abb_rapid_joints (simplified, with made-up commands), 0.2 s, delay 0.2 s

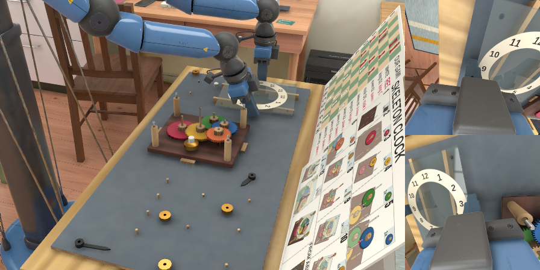R joints -32 38 39 -1 -53 30, 618 110 30, 35 20 -92, 8 -98 -19, 0. L joints 12 32 52 0 -84 -7, 600 314 32, 1 1 -100, 9 -100 -1, 0. Torso joints 801. Base. Camera 822 -965 685, -26 79 -56, 95 31 0
T_ROB_R: MoveAbsJ [-32.0,37.7,38.6,-1.3,-53.2,29.8], v10, fine, tool0;
T_ROB_R: g_MoveTo 0.0;
T_ROB_L: MoveAbsJ [11.6,32.0,52.1,0.2,-83.9,-6.5], v10, fine, tool0;
T_ROB_L: g_MoveTo 0.0;
Set_torso [800.9];
Set_base [0.0,0.0,0.0];

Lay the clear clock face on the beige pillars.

T_ROB_R: MoveAbsJ [-32.1,35.4,44.2,-1.0,-56.4,29.6], v150, fine, tool0;
T_ROB_L: MoveAbsJ [11.5,30.5,56.1,1.8,-86.5,-7.0], v80, fine, tool0;
Set_base [-0.1,0.1,0.0];
